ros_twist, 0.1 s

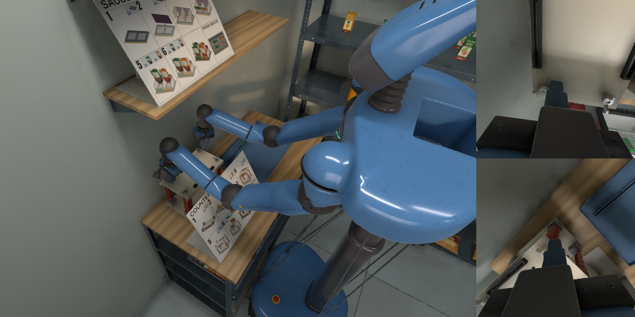R 706 -62 1034, 14 0 -99, -56 -82 -8, 0. L 692 187 1033, 14 0 -99, -98 13 -14, 0. Base. Camera 53 691 1984, 35 -59 -73, -85 -53 2

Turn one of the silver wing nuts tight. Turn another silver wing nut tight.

right_twist: {linear: {x: -0.101, y: 0.072, z: -0.001}, angular: {x: 0.00, y: 0.00, z: 0.00}}
right_gripper: {position: 0.000}
left_twist: {linear: {x: 0.028, y: 0.126, z: -0.007}, angular: {x: 0.00, y: 0.00, z: 0.00}}
left_gripper: {position: 0.000}
cmd_vel: {linear: {x: -0.004, y: 0.001}, angular: {z: 0.00}}
